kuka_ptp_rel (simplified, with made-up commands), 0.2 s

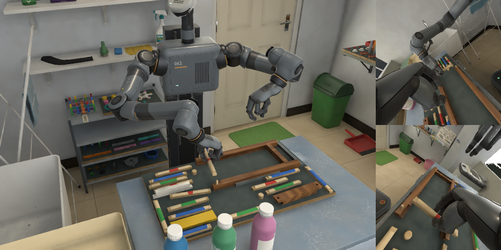R joints 58 40 -43 89 95 -81 -41, 579 -45 987, -7 -3 -100, -6 100 -2, 12, tips 17 33 123, 25 62 124, 6 61 125, -13 42 57. L joints 54 62 -24 106 106 -87 -30, 545 159 1135, 1 -1 -100, -13 99 -1, 22, tips 17 -27 124, 25 -66 125, 6 -66 124, -13 -40 67. Torso joints 670. Base. Camera 1542 -331 1748, -84 18 -52, 22 97 -2

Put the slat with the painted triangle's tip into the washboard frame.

R: PTP_REL {A1 -2.34, A2 -0.20, A3 -0.64, A4 0.17, A5 -0.08, A6 0.26, A7 -3.71}
R: GRIP(0.0)
L: PTP_REL {A1 -0.03, A2 0.05, A3 0.03, A4 0.15, A5 0.01, A6 0.03, A7 0.09}
L: GRIP(21.9)
